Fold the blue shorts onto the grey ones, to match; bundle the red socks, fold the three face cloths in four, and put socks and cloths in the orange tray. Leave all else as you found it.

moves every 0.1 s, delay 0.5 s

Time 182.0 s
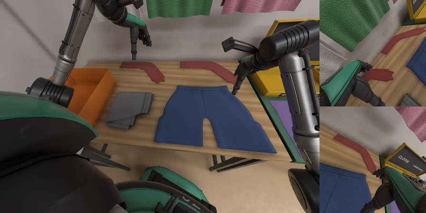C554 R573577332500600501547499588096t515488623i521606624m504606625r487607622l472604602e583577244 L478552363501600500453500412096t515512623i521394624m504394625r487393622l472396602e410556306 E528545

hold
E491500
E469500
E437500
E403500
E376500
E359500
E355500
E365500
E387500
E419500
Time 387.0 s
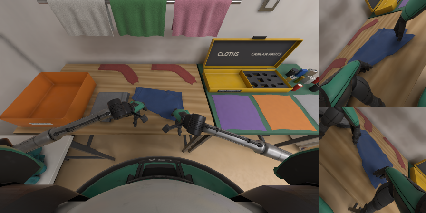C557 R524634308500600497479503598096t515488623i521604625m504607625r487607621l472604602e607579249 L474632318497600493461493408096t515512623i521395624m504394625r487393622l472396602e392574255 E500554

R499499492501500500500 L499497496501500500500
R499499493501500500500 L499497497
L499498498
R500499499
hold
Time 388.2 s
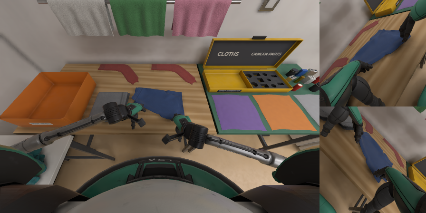C557 R523633301500600500479500598096t515488623i521604625m504607625r487607621l472604602e608578245 L473630315498600495461495408096t515512623i521395624m504394625r487393622l472396602e390572252 E500554

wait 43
R500500501500501500500
R500499502499504500500
R500499504498506500500
R500499505497507500500
R500499505497508500500
R500499505497508500500
R500500505498507499500e493505506
R500501503499506499500
R500504502499504500500
R500505501499503500500
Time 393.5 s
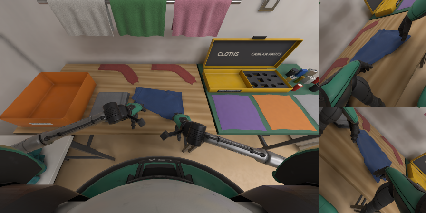C557 R523633303500600497488503599096t515488623i521604625m504607625r487607621l472604602e605581246 L473630315498600495461495408096t515512623i521395624m504394625r487393622l472396602e390572253 E500554

R500505501499502500500
R500505500
R500506500500501500500
R500506500
R500506500500501500500
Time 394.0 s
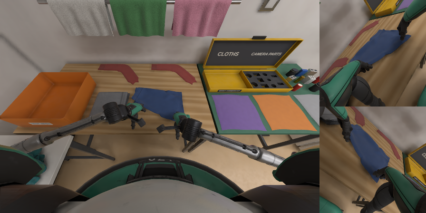C557 R523634304500600494499506600096t515488623i521604625m504607625r487607621l472604602e603583248 L473630315498600495461495408096t515512623i521395624m504394625r487393622l472396602e390572252 E500554

R500500500500500500500
hold
hold
hold
hold
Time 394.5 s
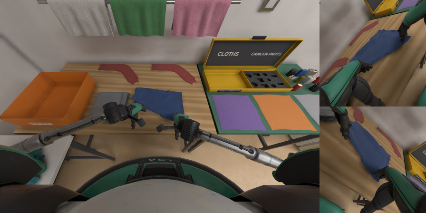C557 R523637305500600494501506600096t515488623i521604625m504606625r487607621l472604602e602584247 L473630315498600495461495408096t515512623i521395624m504394625r487393622l472396602e390572253 E500554

hold
hold
Rm500499500
hold
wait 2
R501501500
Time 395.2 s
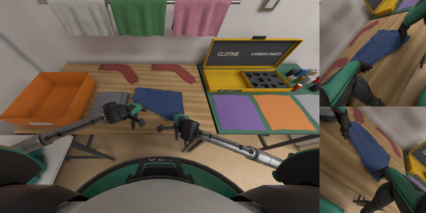C557 R523636305500600494501506600096t515488623i521604625m504606625r487607621l472604602e602584248 L473630315498600495461495408096t515512623i521395624m504394625r487393622l472396602e390572253 E500554

Rm501500500
R502501501
R504501502
R505501503
R505501504m499500500
R505501504
R506501504
R506501504m499501500
R506501505
R506501505m498501501
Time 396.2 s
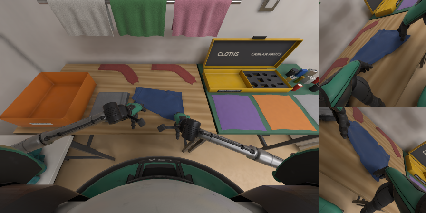C557 R525637306500600494501506600096t515488623i521604625m505606625r487607621l472604602e603583247 L473630315498600495461495408096t515512623i521395624m504394625r487393622l472396602e390572253 E500554

R506501504
R505501504
R505502503m499500500
R505502503
hold
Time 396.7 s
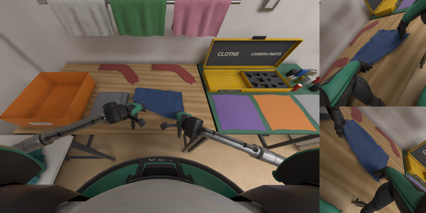C557 R527637308500600494501506600096t515488623i521604625m505606625r487607621l472604602e605582248 L473630315498600495461495408096t515512623i521395624m504394625r487393622l472396602e390572253 E500554

hold
R501501500
hold
hold
hold
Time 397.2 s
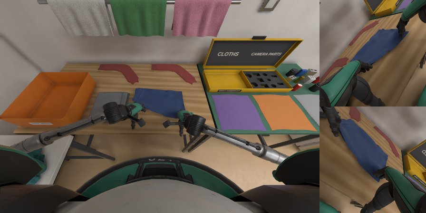C557 R530637310500600494501506600096t515488623i521604625m504606625r487607621l472604602e606580248 L473630315498600495461495408096t515512623i521395624m504394625r487393622l472396602e390572253 E500554

hold
hold
hold
Rm501500500
Rm501500500
Rm500500499
Rm499500500
hold
hold
hold
hold
hold
hold
Rm500499501
hold
hold
hold
hold
hold
hold
hold
hold
hold
Rm499499500
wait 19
Rm500499501
Rt500508501i500496500m500495500r500495500l501497501 Lt500490502i500504501m500504500r500504500l500502501
R501499500t500514501i500490500m500490500r500489500l501493504 L500498500t500485502i500510501m500509500r500509500l500507504
R501497500t500515501i500489500m500488500r500487500l501493504 L500497500t500483502i500512501m500512500r500512500l500508504
R500495500t500513500i500492499m500488500r500487500l500495503 L500496500t500487500i500508499m500512500r500511500
R499494500t500513500i500492499m500488500r500487500l500494503 L500496500t500490500i500508499m500512500r500512500l501507503
R499494500t500514500i500488500m500488500r500487500l500490503 L500496500t500489500i500510500m500512500r500512500l501508503
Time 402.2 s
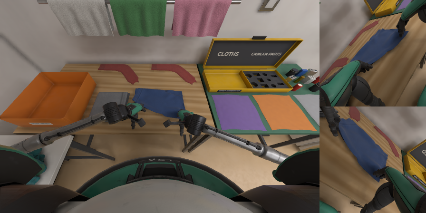C557 R530637310500600494501506600096t515489623i521603625m504606625r487606621l472603603e606580248 L473630315498600495461495408096t515511623i521396625m504394625r487394622l472396602e390572253 E500554

R500494501500499500500t500515500i500487500m500488500r500488500l500490502 L500496500501501500500i500512500m500512500r500512500l500512502
R500493501t500511500i500487500m500488500r500488500l500490501 L500495500t500495500i500506500m500505500r500505500l500508501
R500493501500499500500t500502500i500489500m500488500r500495500l500489500 L500494500t500498500i500504500m500505500r500505500l500505500
R500493501500499500500t500501500i500495500m500495500r500495500l500489500 L500494500500501499500t500497500i500502500m500501500r500503500l500504500
R500493502500498500500t500502500i500496500m500495500r500497500l500495500 L500494500500502499500t500502500i500501500r500501500l500501500
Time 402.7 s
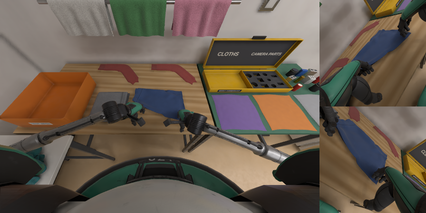C557 R530634310500600494501506600060t515512624i521587625m504587625r487585621l472592608e606580248 L473628315498600495461495408062t515490625i521413625m504413625r487413622l472407608e389571253 E500554

R500492502500498500500i500499500m500500499l500496500 L500493500501502500500t500497500i500503500m500502500r500501500l500503500
R500492503500497500500t500499500i501500500m500499500r500500501l500499500 L500492500501502500500t500501500i500501500l500501500
R500491505500495500500t500501500i500499500m500499500r500499500l500498500 L499492501501503500500t500499500i500501500r500501500
R500490509500493500500t501508498i500495499m500497500 L499491501501505499500
R500489515500490500500t500501500i500499500m500498500 L499490501501508499500
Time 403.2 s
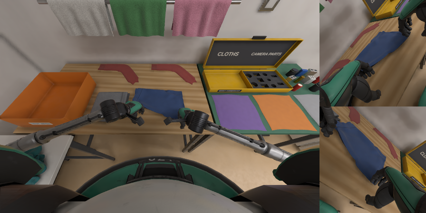C557 R530631310500600494499506600037t515521624i521572625m504574625r487573621l472575609e607579249 L473625315499600496459496409048t515484625i521421626m504420625r488421622l473418609e388570253 E500554

R499490518500487500500 L499490500501510499500
R499490521500485501500 L498490501501511499500
R499490523500484501500 L499490501501511499500
R500491524500483501500 L499490500500512499500
R500493524500483501500 L498490500500512499500
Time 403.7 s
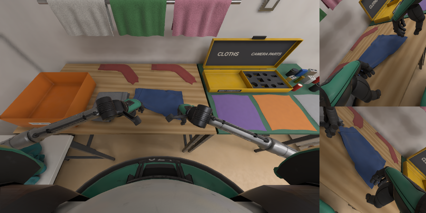C557 R530626314501600494488506599028t516526624i521569625m504571625r487572621l472574609e608576252 L473621315499600498451498413047t515484625i521422626m504422625r488421622l473419609e386567253 E500554

R500495523500484500500 L498490501500511500500
R500497521500485500500 L499491501500511500500
R500499518501486501500 L499493500500510500500
R501500517501487501500 L498493500500509500500
R501500516500488501500 L499493500500508499500
